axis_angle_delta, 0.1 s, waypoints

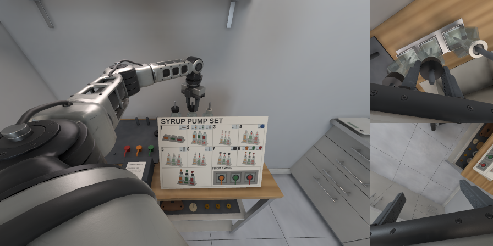R 371 -284 432, 0 0 -100, 0 100 0, 110. L 523 419 193, 1 0 -100, 7 -100 0, 41. Base. Head 44 40. Camera 101 60 543, 55 54 -64, 70 -71 0

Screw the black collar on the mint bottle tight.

right position: 0.0 0.0 0.0
left position: 0.0 0.0 -0.1; rotation: 0.27 -0.15 0.95 0.3; gripper: 5.1
base: 0.0 0.0 0.0
head: -0.2 0.0
